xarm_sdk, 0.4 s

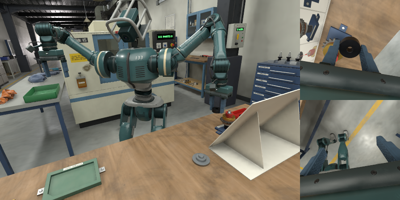R 382 -292 323, 0 0 -100, 0 -100 0, 110. L 239 492 126, -1 1 -100, -59 -81 -1, 43. Base. Camera 992 395 456, -89 -29 -36, -29 96 -6
right.set_servo_cartesian([382.1, -291.6, 322.5, 180.0, 0.0, 0.0])
right.set_gripper_position(850)
left.set_servo_cartesian([238.9, 491.6, 126.0, -179.5, 0.7, -36.1])
left.set_gripper_position(335)
base.move(0.0, 0.0, 0.0)

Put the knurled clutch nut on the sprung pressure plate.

left.set_servo_cartesian([222.1, 543.9, 138.9, -179.0, 0.5, -1.8])
left.set_gripper_position(234)
base.move(-0.1, 0.1, 0.0)
